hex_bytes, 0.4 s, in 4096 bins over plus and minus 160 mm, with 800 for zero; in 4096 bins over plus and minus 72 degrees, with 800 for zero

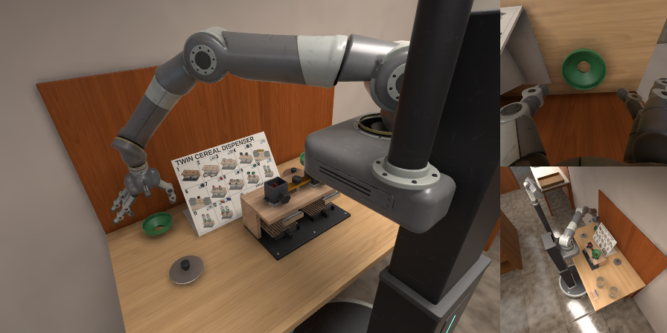R -413 557 770, -9 98 17, -90 0 -44, 127, tips 0 -77 176, 30 122 159, 0 74 178, -30 125 157. Base. Camera 678, -4 48 88, 100 8 0

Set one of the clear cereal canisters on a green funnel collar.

86E8029F27FE7F77BA2A3800800800800800800800800800800800800800800800
